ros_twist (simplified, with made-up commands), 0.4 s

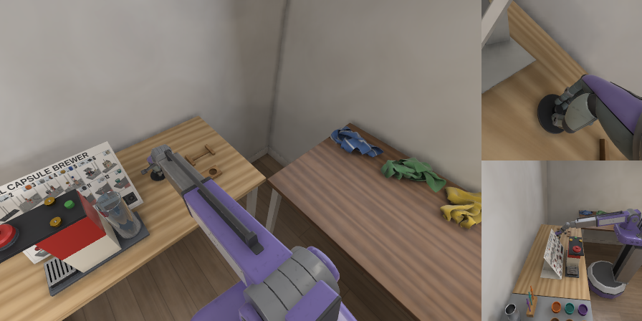R 813 82 30, 0 0 -100, 99 16 0, 17, tips 15 31 123, 24 63 123, 6 63 123, -9 32 78, -18 32 70. Base. Camera 21 128 894, 55 -36 -75, -55 -84 0

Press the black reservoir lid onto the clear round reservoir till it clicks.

twist: {linear: {x: 0.000, y: 0.000, z: 0.000}, angular: {x: 0.00, y: 0.00, z: 0.00}}
gripper: {position: 0.000}
thumb: {thumb_x: 0.010, thumb_y: 0.082, thumb_z: -0.037}
index: {index_x: -0.005, index_y: -0.042, index_z: -0.014}
middle: {middle_x: -0.002, middle_y: -0.029, middle_z: -0.019}
ring: {ring_x: 0.000, ring_y: -0.003, ring_z: -0.012}
little: {little_x: 0.004, little_y: -0.003, little_z: -0.016}
cmd_vel: {linear: {x: 0.000, y: 0.000}, angular: {z: 0.000}}
